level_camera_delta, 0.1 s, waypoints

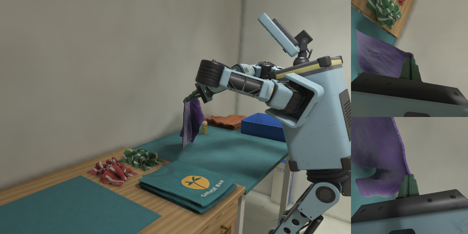R 120 243 1615, -84 48 25, -46 -88 13, 3. L 68 245 1397, -85 48 23, -46 -88 11, 3. Base. Camera 1381, 0 24 97, 100 -2 0

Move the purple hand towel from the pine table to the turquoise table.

R493519499500501500499 L496519497500501501497 B500500500
